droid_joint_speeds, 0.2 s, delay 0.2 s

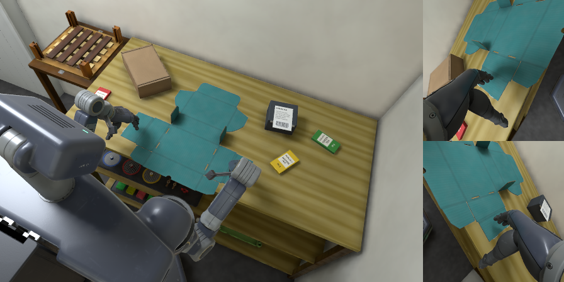R joints 32 21 -11 116 22 -115 -38, 399 -289 62, -14 -17 -97, 86 46 -21, 96, tips 15 -12 123, 21 106 124, 4 106 126, -13 107 122, -28 104 102. L joints 7 17 -6 121 11 -114 -23, 398 185 62, -14 16 -98, -87 45 20, 96, tips 15 12 123, 21 -106 124, 4 -106 125, -13 -107 122, -28 -104 102. Torso joints 544. Base. Camera -66 -345 1053, 50 18 -85, 43 -90 7

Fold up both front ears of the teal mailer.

[0.17, -0.38, 0.00, 0.31, -0.11, 0.04, -0.27, 0.00, 0.000, 0.000, 0.000, 0.000, 0.000, 0.000, 0.000, 0.000, 0.000, 0.000, 0.000, 0.000, 0.000, 0.000, 0.000, 0.00, -0.37, -0.02, 0.28, -0.09, 0.07, -0.09, 0.00, 0.000, 0.000, 0.000, 0.000, 0.000, 0.000, 0.000, 0.000, 0.000, 0.000, 0.000, 0.000, 0.000, 0.000, 0.000, -0.004, 0.000, 0.000, 0.00]
